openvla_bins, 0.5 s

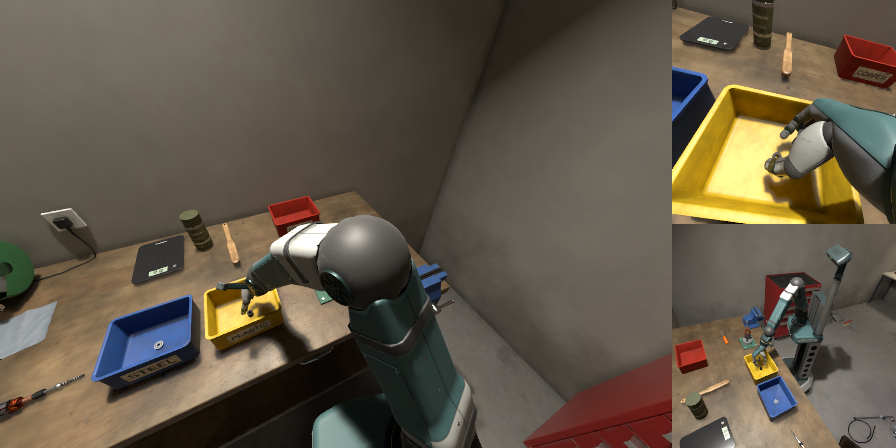R -280 246 694, -37 86 34, -18 -42 89, 24, tips 15 20 124, 15 74 126, 6 43 73. Base. Camera 1597, 0 -77 -64

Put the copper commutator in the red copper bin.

147 87 96 130 131 136 69 128 128 128 128 128 128 128 128 128 128 128 128
